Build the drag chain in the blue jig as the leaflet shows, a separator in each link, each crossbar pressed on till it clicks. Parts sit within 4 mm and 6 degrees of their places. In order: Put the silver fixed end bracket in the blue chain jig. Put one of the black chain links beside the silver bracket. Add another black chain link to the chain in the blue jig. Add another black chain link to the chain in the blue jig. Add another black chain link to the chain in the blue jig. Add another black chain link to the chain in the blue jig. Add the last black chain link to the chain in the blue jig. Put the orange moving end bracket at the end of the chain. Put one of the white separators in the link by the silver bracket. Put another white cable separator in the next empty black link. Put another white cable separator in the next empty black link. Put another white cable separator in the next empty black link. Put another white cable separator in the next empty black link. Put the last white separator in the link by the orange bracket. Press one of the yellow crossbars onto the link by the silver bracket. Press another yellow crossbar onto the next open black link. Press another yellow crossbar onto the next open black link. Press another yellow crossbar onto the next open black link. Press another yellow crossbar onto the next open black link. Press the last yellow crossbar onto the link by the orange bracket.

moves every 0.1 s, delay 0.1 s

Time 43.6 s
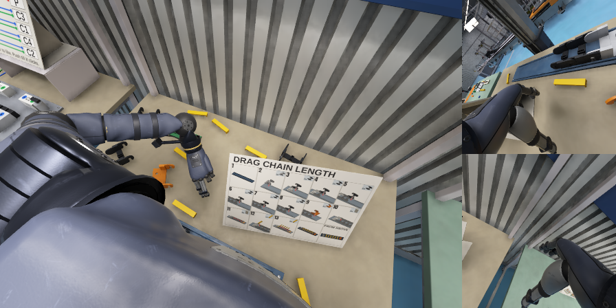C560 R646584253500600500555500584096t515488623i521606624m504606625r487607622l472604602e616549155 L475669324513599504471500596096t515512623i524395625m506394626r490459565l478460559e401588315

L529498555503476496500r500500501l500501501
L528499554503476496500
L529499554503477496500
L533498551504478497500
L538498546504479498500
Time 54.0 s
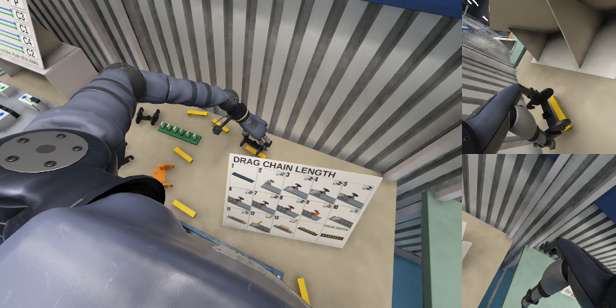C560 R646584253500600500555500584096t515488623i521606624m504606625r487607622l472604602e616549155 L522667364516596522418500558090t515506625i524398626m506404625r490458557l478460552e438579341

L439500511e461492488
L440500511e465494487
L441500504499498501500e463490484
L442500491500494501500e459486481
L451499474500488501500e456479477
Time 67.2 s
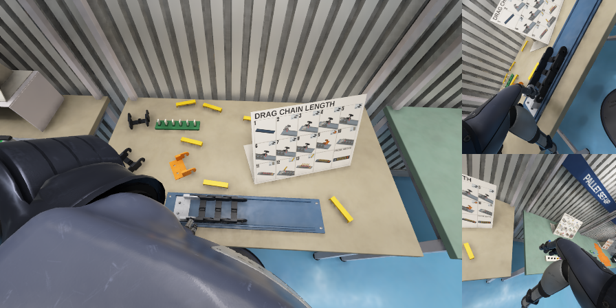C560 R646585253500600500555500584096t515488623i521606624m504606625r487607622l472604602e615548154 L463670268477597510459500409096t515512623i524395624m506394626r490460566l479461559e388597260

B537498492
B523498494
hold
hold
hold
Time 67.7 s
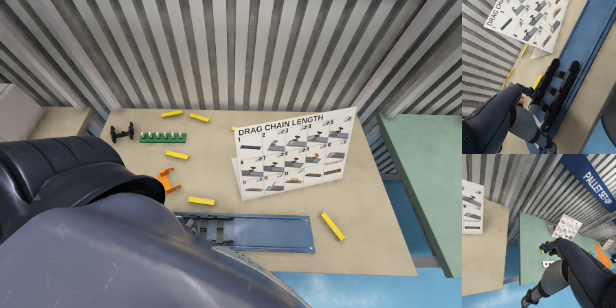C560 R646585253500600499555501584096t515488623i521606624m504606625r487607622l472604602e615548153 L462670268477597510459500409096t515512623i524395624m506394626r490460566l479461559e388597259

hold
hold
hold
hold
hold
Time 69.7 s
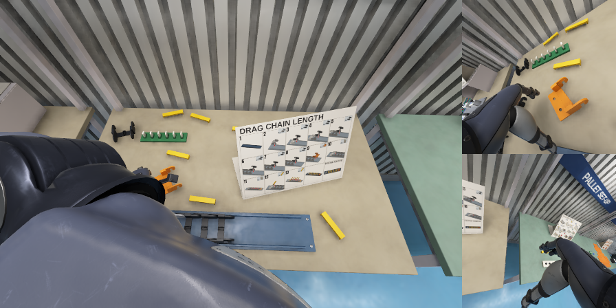C560 R646584253500600500555500584096t515488623i521606624m504606625r487607622l472604602e616548155 L426669317495600497548500412096t515512623i524395624m506394626r490460566l479461559e380570291

L464498550503473496500
L464498550504474497500e498505491
L463498549505474498500e497522478
L463498547505473498500e502522490
L463498548505474498500e507517506
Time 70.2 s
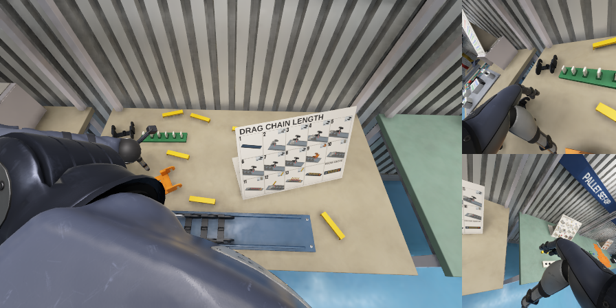C560 R646584253500600500555500584096t515488623i521606624m504606625r487607622l472604602e616548155 L405669347502600504587500451096t515512623i524395624m506394626r490460566l479461559e380570292

L464499550505474498500e511518515
L465500549505474499500
L466499548506474500500
L466498546506475501500
L467499544505476501500
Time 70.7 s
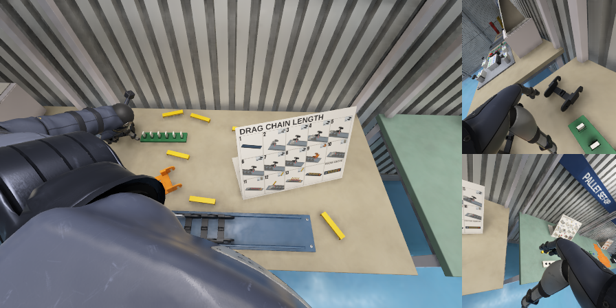C560 R646584253500600500555500584096t515488623i521606624m504606625r487607622l472604602e616548154 L385669374501599515600499499096t515512623i524395624m506394626r490460566l479461559e389583301

L471500540505478501500
L481506528503485501500e534526523
L491512514501493502500
L497510504501497502500
hold
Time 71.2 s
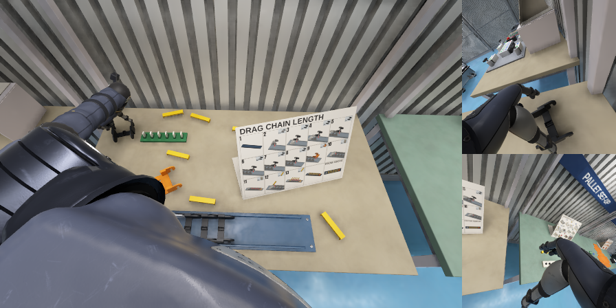C560 R646584253500600500555500584096t515488623i521606624m504606625r487607622l472604602e616548154 L374671389496598519596499526096t515512623i524395624m506394626r490460566l479461559e403594311

L499500499
hold
L500501500
L503506499500501500500
L507513497500502500500
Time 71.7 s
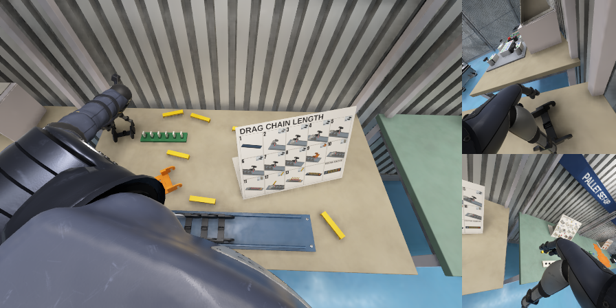C560 R646584253500600500555500584096t515488623i521606624m504606625r487607622l472604602e616548155 L374672389494598520596500527096t515512623i524395624m506394626r490460566l479461559e404595311

L506519497
L502521499
L500519500
L500515500
L500508500
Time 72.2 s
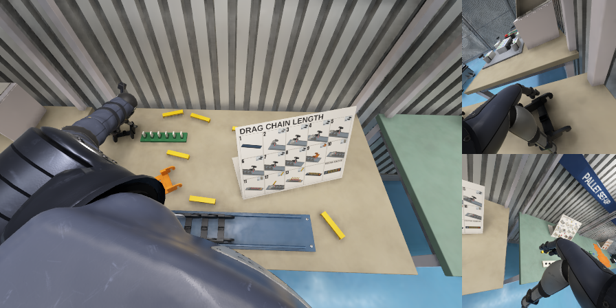C560 R646584253500600500555500584096t515488623i521606624m504606625r487607622l472604602e616548155 L376681389495598520597500526096t515512623i524395624m506394626r490460566l479461559e409599313

hold
hold
hold
hold
Lt500495501i500505501m500505500
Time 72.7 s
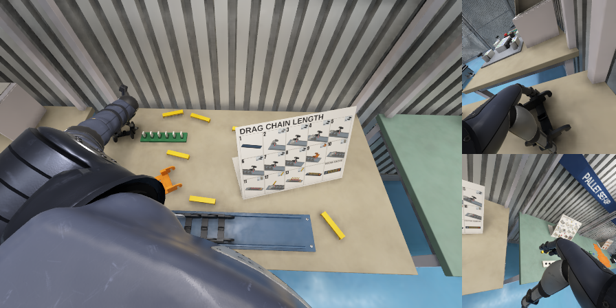C560 R646584253500600500555500584096t515488623i521606624m504606625r487607622l472604602e616548155 L376683389495598520597500526096t515512623i524395624m506394626r490460566l479461559e411600314

hold
L500500500t499495501i500506501
Lt499493501i500505500m500504500
Lt500498501i500501500m500504500
Li500498500m500504500
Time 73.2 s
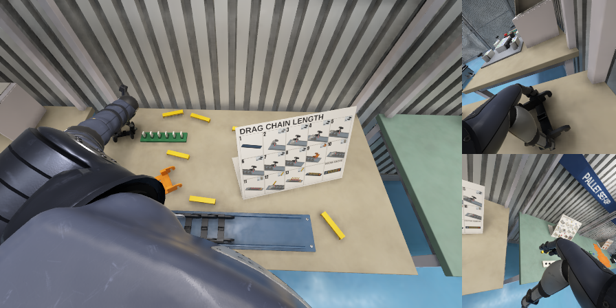C560 R646584253500600500555500584096t515488623i521606624m504606625r487607622l472604602e616548155 L376683389495598520597500526090t514506624i524402625m506400626r490460566l479461559e411600313

Lm500504500
Lt500490502i499506501m500503500
Lt500479503i499513502m500507500r500500497l500500497
Lt500470502i499516502m500512500
Lm500513500r500500497
Lt501475501i499515502m500514500r500500497l501500498e505506498
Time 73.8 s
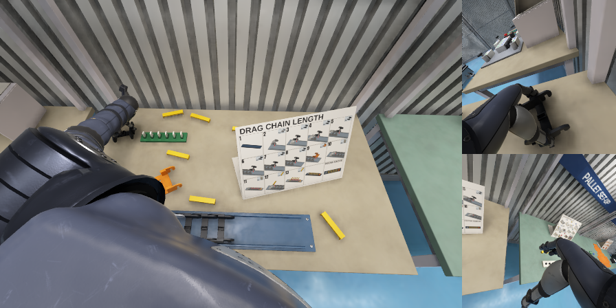C560 R646584253500600500555500584096t515488623i521606624m504606625r487607622l472604602e616548155 L376683389495598520597500526086t514502625i524401626m506402625r490460563l479461557e411600313

Li499516502l501499498e508511496
Lr500500497l501499498e509511495
Lr500500497l500500498e510511496
Le511510497
Lr500499497l500500498e511510498
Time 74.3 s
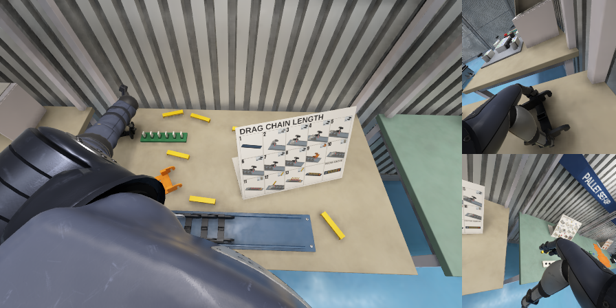C560 R646584253500600500555500584096t515488623i521606624m504606625r487607622l472604602e616548155 L376683389495598520597500525085t514503625i524402626m506402626r490460559l479460554e414605312

Le512510498
L500500500
L500498500r499499499l500499499
L500494500
L500487500
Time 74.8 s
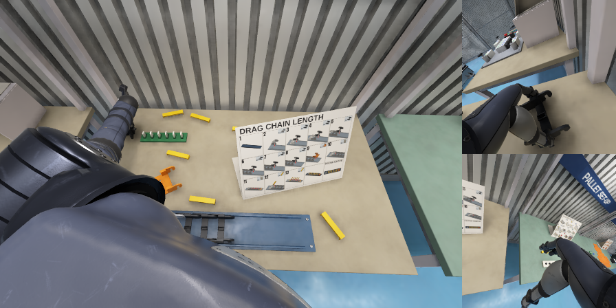C560 R646584253500600500555500584096t515488623i521606624m504606625r487607622l472604602e616548155 L376682388495598520597500526085t515503625i524402626m506402626r490459557l478459552e418608310

L500474500r500498499l500499499
L500459500e487500487
L500448500500501500500
L500441499
L503438497500504500500
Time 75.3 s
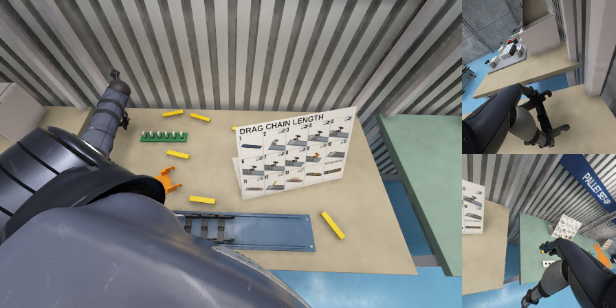C560 R646584253500600500555500584096t515488623i521606624m504606625r487607622l472604602e616548155 L376659388495598521597500525085t515503625i524402626m506402626r490457556l478458551e410607304

L507439494499509500500
L513441489499515500500e476490480
L519443484500522500500e475490474
L522445480500526500500e477491472
L524447478499528500500e480491474
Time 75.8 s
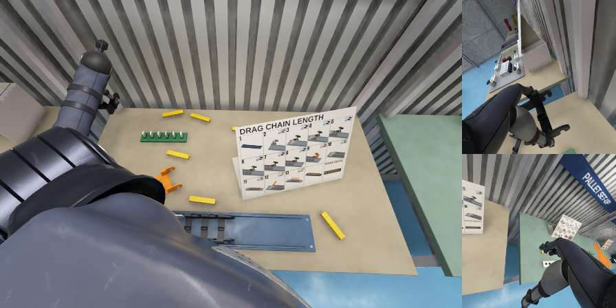C560 R646584253500600500555500584096t515488623i521606624m504606625r487607622l472604602e616548155 L383631383500598521600501498085t515503625i524402626m506402626r490457556l478458551e401604295

L527450477499531500500
L530456476500534500500
L532468474500537500500
L533482473500538500500e496503467
L533492472500539500500e498504465
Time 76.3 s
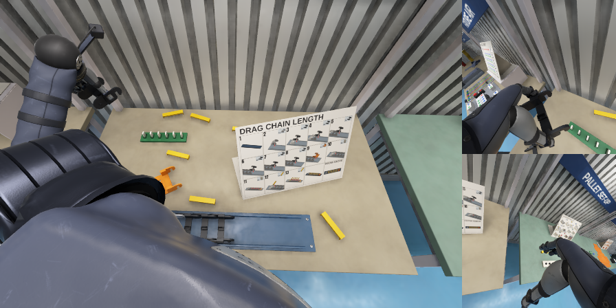C560 R646584253500600500555500584096t515488623i521606624m504606625r487607622l472604602e616548155 L401607368512598517576502435085t515503625i524402626m506402626r490457556l478458551e393602276

L533497472500539500500e501504465
L534499472500539499500e502503468
L534500473500539499500
L534501473500539499500
L535501473501539499500
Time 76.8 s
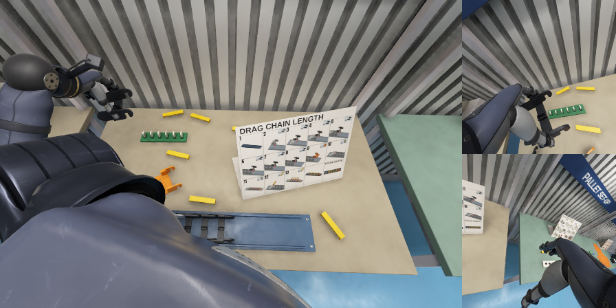C560 R646584253500600500555500584096t515488623i521606624m504606625r487607622l472604602e616548155 L417607354519598506521502402085t515503625i524402626m506402626r490457556l478458551e393603263

L535500473501540499500
L534500473500539499500
L535500473500539498500
L536500473500539498500
L535500473500539498500
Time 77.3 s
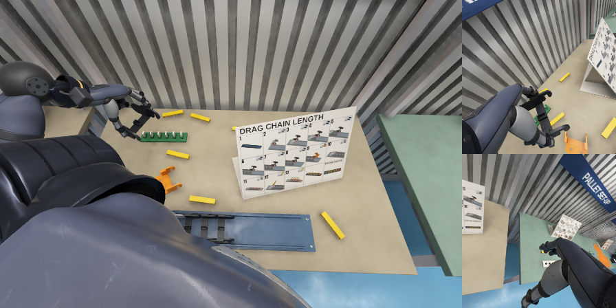C560 R646584253500600500555500584096t515488623i521606624m504606625r487607622l472604602e616548155 L436607338519598492450503414085t515503625i524402626m506402626r490457556l478458551e392601257

L535500473500539499500
L536500473500539499500
L536500473499539498500
L536499473499539498500
L536499473500539498500
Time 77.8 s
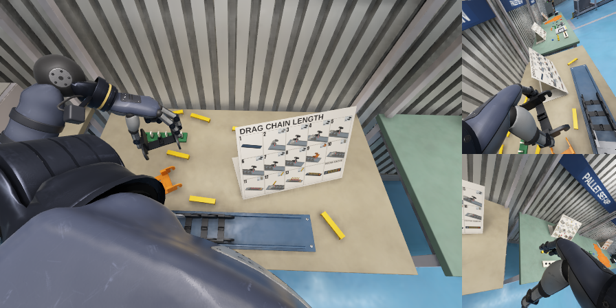C560 R646584253500600500555500584096t515488623i521606624m504606625r487607622l472604602e616548155 L457607321508598481403504476085t515503625i524402626m506402626r490457556l478458551e388596270

L536500472500539499500
L537500472499539499500t500476502i500514502
L533499475499535498500e505481555
L527499480499527498500e508481548
L523499482499523499500e508476545
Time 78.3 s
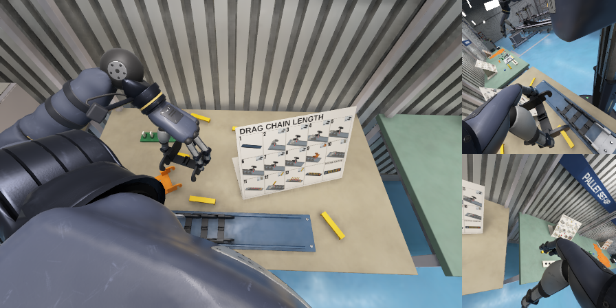C560 R646584253500600500555500584096t515488623i521606624m504606625r487607622l472604602e616548155 L474607307496598480409505541086t514503625i524402626m506402626r490457556l478458551e388585297

L521500483499522499500
L519501485499519499500e516485539
L517502487499517499500e526511529
L517503488499517499500
L518503487499518499500t502475502m499513500
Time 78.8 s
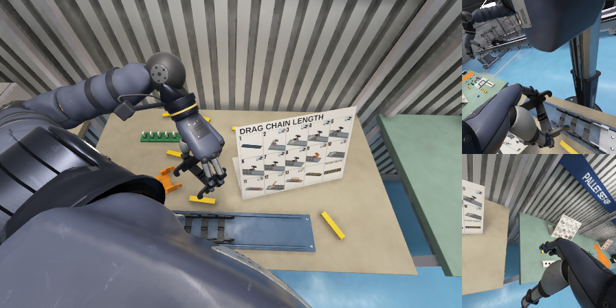C560 R646584253500600500555500584096t515488623i521606624m504606625r487607622l472604602e616548155 L482607299489598481428505569086t514503625i524402626m506402626r490457556l478458551e396581314

L522513482500523499500
L529527476500531499500
L532540474499533500500e564535513
L530547476500530500500e553519512
L524552480500526499500e542513507
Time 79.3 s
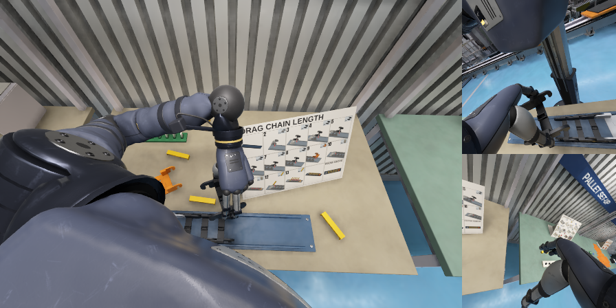C560 R646584253500600500555500584096t515488623i521606624m504606625r487607622l472604602e615548155 L498624287481597489477506597086t514503625i524402626m506402626r490457556l478458551e430603324

L519555483499522499500e535513501
L512558487499516499500e524514493
L507560492500510499500
L503558496
L501553498
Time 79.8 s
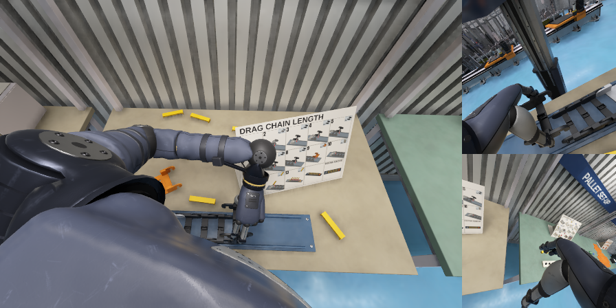C560 R646584253500600500555500584096t515488623i521606624m504606625r487607622l472604602e616548155 L504653281478597494503507600086t514503625i524402626m506402626r490457556l478458551e442609322

L500542500
L500529500
L500516500
hold
L500500500
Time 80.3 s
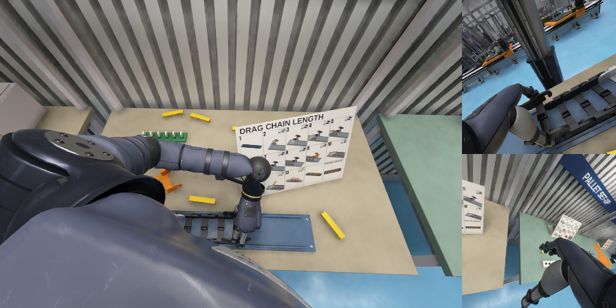C560 R646584253500600500555500584096t515488623i521606624m504606625r487607622l472604602e616548155 L504670281479598494503507600086t514503625i524402626m506402626r490457556l478458551e443613317

hold
hold
L502501501
L504503502500500501500
L504505502
L502505500500499501500
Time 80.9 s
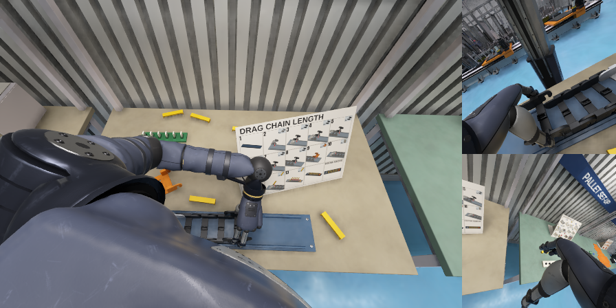C560 R646584253500600500555500584096t515488623i521606624m504606625r487607622l472604602e616548155 L505671282478597494503507600086t514503625i524402626m506402626r490457556l478458551e444614317

L501504499
L500503498500500500500
L499503497501500500500
L499505498502500500500
L500509498504500499500
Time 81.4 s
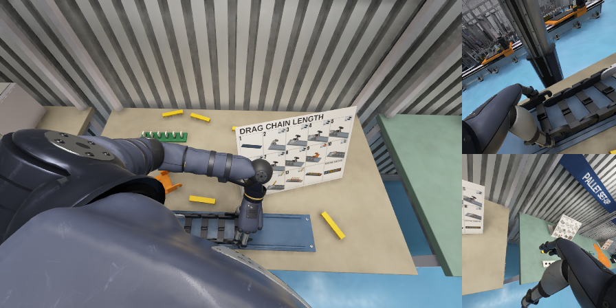C560 R646584253500600500555500584096t515488623i521606624m504606625r487607622l472604602e616548155 L506673281478597494502506600086t514503625i524402626m506402626r490457556l478458551e445614316

L500511499505500499500
L500511499504500500500
L500512500
L500511500
L500508500
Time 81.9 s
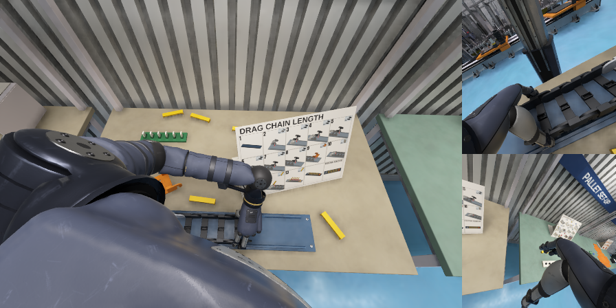C560 R646584253500600500555500584096t515488623i521606624m504606625r487607622l472604602e616548155 L506680281478598500502500600086t514503625i524402626m506402626r490457556l478458551e445616315

L500505500
Lt503476502i498514502
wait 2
L499500499t501484502i499509501m500509500
L499499499500500500500t500496500i500502500m500502500
L499498499t500501500i500499500m500499500
L499496499t500502500i500498500m500497500
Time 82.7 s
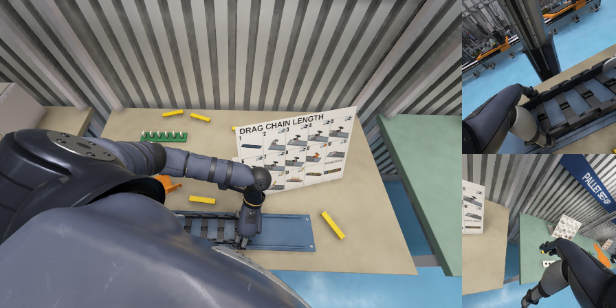C560 R646584253500600500555500584096t515488623i521606624m504606625r487607622l472604602e616548155 L506681280478598500502501600087t515504625i524402626m506402626r490457556l478458551e445616314

L499490499t500502500i500499501m500496500
L499484500500499500500t500503499i500495499m500494500r500501501l500500501
L494478504500492500500t500504499i500495499m500494500r500502504l500502504
L487476509500483499500t500504499l500501503
L479485514500472498500i500496499r500501507l500501504
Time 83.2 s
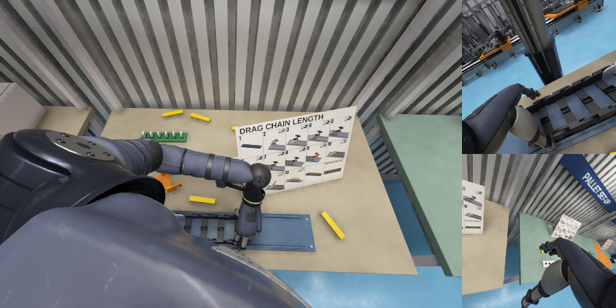C560 R646584253500600500555500584096t515488623i521606624m504606625r487607622l472604602e615548155 L504674281478598499497501600096t515509624i524398626m506396626r490458557l478459552e442614316

L474495517500465498500r500501505l500500503
L471500518501462498500t500501500r500501504l500500503
L471500518501462498500r500500502
L472500517501462499500r500500502l501500502
L472501517502462499500l501501503
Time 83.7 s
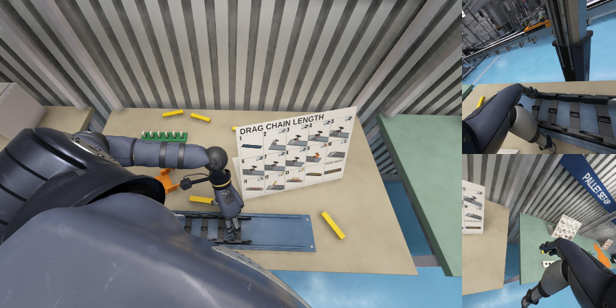C560 R646584253500600500555500584096t515488623i521606624m504606625r487607622l472604602e616548155 L492670289486598488439501579096t515512623i524394624m506394626r490460564l478459557e411602312

L472501517502462499500
L472500517502463499500l500501501
L472500517503464499500
L474501516503465500500
L478501513502469499500
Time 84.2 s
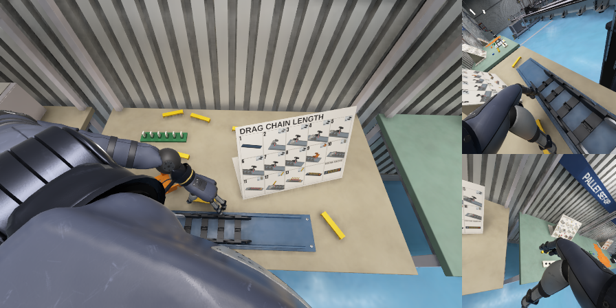C560 R646584253500600500555500584096t515488623i521606624m504606625r487607622l472604602e616548155 L475670300498599486401500513096t515512623i524394624m506394626r490460566l478461560e388574307

L483500510501474499500
L484500509501477500500l501500500
L482501511502475501500e483502460
L479501512502471501500e483508444
L477501514502468501500e485515426
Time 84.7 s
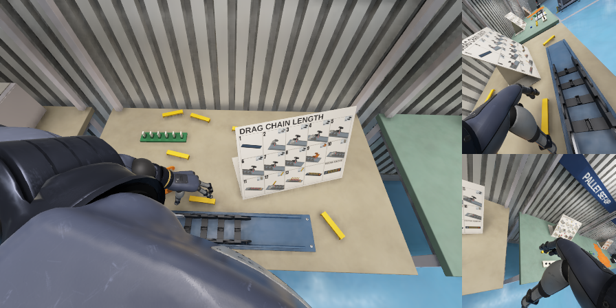C560 R646584253500600500555500584096t515488623i521606624m504606625r487607622l472604602e616548155 L466670306505599489407501464096t515512623i524394624m506394626r490460566l479461560e380571289

L473501516502465502500
L471501516502462503500
L471501516501461503500e517529415
L472501516501461503500e528532426
L473501516501461503500e538536434
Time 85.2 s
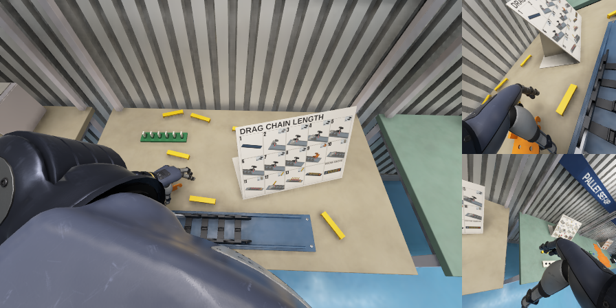C560 R646584253500600500555500584096t515488623i521606624m504606625r487607622l472604602e616548155 L453670314508600495444500417096t515512623i524394624m506394626r490460566l479461560e381581254

L471502516500461503500e546538444
L466501516500461502500e548536457
L460501515500462502500e544532471
L451500513499465502500e533524484
L444499512499468502500e521517494
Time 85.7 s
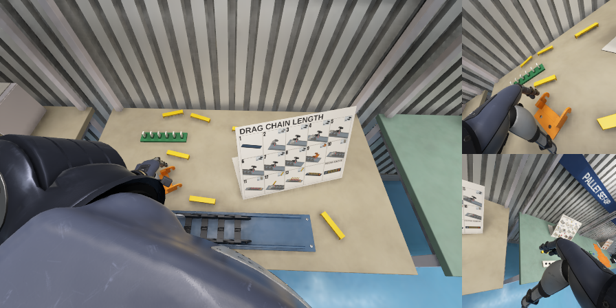C560 R646584253500600500555500584096t515488623i521606624m504606625r487607622l472604602e616548155 L431670324505600501518500402096t515512623i524394624m506394626r490460566l479461560e404600227

L441499511499471502500e512513502
L440500510499473501500e507512508
L441499509499474501500e504512512
L442499509498475501500e505515517
L446499509498476501500e507517520
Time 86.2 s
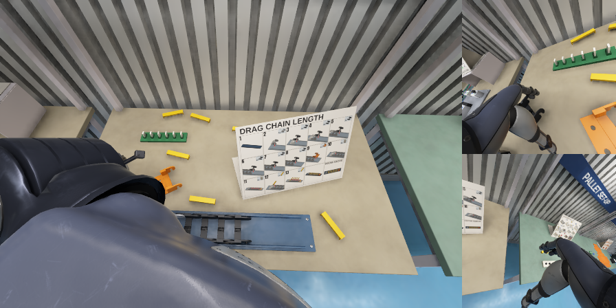C560 R646584253500600500555500584096t515488623i521606624m504606625r487607622l472604602e616548155 L401668329502600502561500421096t515512623i524394624m506394626r490460566l479461560e407604229

L454502508499479501500
L471509505499487501500
L486513502499493500500
L496509501
hold
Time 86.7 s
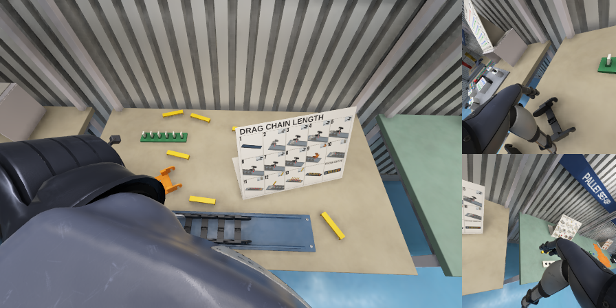C560 R646584253500600500555500584096t515488623i521606624m504606625r487607622l472604602e616548155 L380671332500600500583500444096t515512623i524394624m506394626r490460566l479461560e409611238

hold
hold
hold
L500502499
L500508498
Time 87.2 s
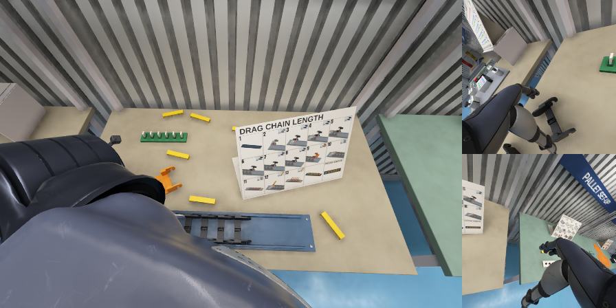C560 R646585253500600500555500584096t515488623i521606624m504606625r487607622l472604602e616548155 L380672333500600500583500444096t515512623i524394624m506394626r490460566l479461560e409611239

L500514497
L501519498
L500521500
L500519500
L500514500
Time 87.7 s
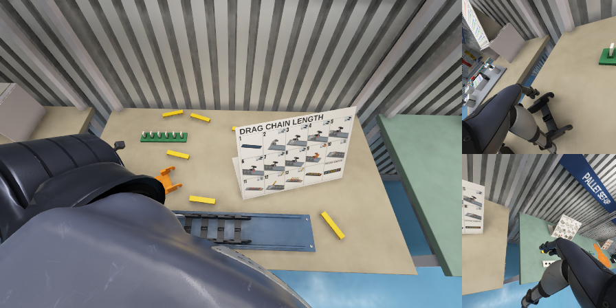C560 R646585253500600500555500584096t515488623i521606624m504606625r487607622l472604602e616548155 L380680332500600500583500444096t515512623i524394624m506394626r490460566l479461560e412614240

L500507500
hold
hold
hold
L500500500t500493501i500508501m500505499
hold
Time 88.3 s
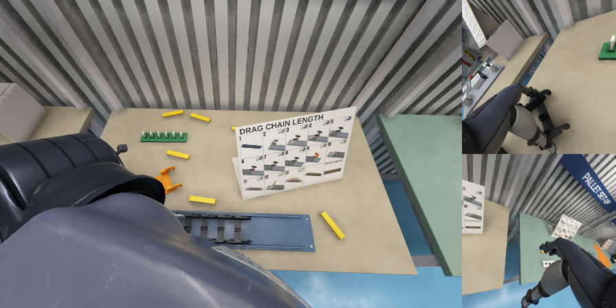C560 R646585253500600500555500584096t515488623i521606624m504606625r487607622l472604602e616548155 L380683332500600500583500444096t515512623i524394624m506394626r490460566l479461560e413615240

Lt500492501i500507500
Lt501498501i500499500m500506500
hold
Lt500498502i500505501m500501501
Lt499488504i499511502m500504501r500500499l500500499
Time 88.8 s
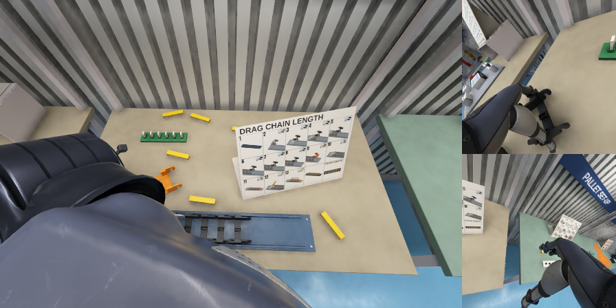C560 R646585253500600500555500584096t515488623i521606624m504606625r487607622l472604602e616548155 L380683332500600500583500444095t515510623i524398625m506401625r490460566l479461560e413615240

Lt499478504i499515502m500509501r500500497l500500497
Lt500472504i499516502m500514500
Lt501474503r500500497l501500497
L500500500i499516501r500500497l501499498
L500499501l501499498
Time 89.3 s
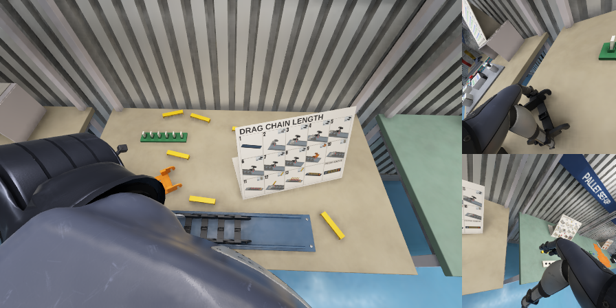C560 R646585253500600500555500584096t515488623i521606624m504606625r487607622l472604602e616548155 L380683332500600500583500444088t514505625i524402625m506402626r490460562l479461556e413615240

L500494500t501476502r500500497l500500498
L500486500500501500500
L508476497500504500500i499516502m500514500r500499497l500500498e491490490
L520466493500509500500e489484481
L535468487500515500500e493481474
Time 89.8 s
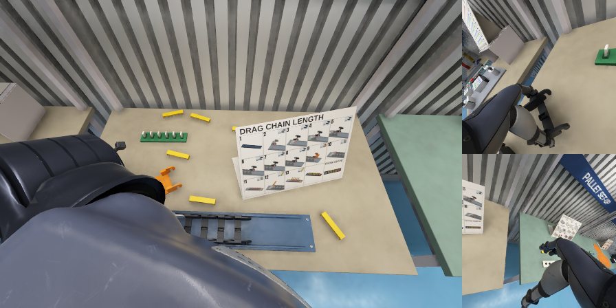C560 R646584253500600500555500584096t515488623i521606624m504606625r487607622l472604602e616548155 L383675331500600500580500440086t515503625i524402625m506402626r490460558l479460553e411612237

L549479482500520500500r499499499l500499498e499480469
L557490479500524500500e502481469
L560497478500526500500e503482472
L560500478500526500500r500499499l500499499e503482476
L560501479500526499500e502483481
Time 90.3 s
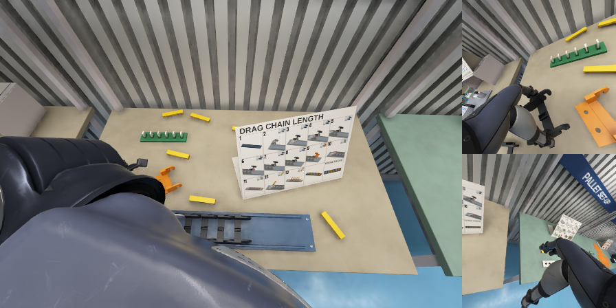C560 R646584253500600500555500584096t515488623i521606624m504606625r487607622l472604602e616548155 L411667321499600500550501413086t515504625i524403625m506403626r490459557l478459551e411602222

L560501479500526499500e500485485
L560501478500526499500e498487489
L560501478501528499500e491487496
L558501479501533499500
L552500481500536499500t500478502r500499499
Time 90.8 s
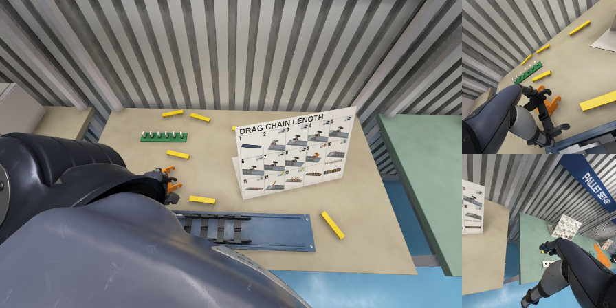C560 R646584253500600500555500584096t515488623i521606624m504606625r487607622l472604602e616548155 L443667309500600502501502400086t515504625i524403625m506403626r490458556l478458551e410595215

L543500485500538499500
L536501488500540499500
L532501489500541499500
L531500489500540499500
L531500490500540499500
